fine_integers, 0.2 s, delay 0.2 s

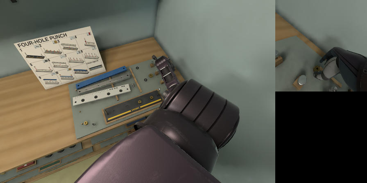R 313 -592 45, 16 -5 -99, -32 -95 -1, 20, tips 12 17 105, 12 62 105, 6 37 62, -8 34 55, -18 33 50. Base. Head -48 60. Camera 94 -53 719, 33 -37 -87, -75 -67 0
31281,-59155,4464,30666,-5039,2670,1964,1246,1686,10469,1220,6153,10532,570,3668,6221,-801,3405,5542,-1833,3263,4987,0,0,0,-8432,10511

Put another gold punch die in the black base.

31269,-59137,2919,30659,-5030,2668,939,1252,2421,10471,1247,5422,10534,570,3670,6232,-800,3398,5494,-1821,3257,4987,-1,4,0,-8413,10499
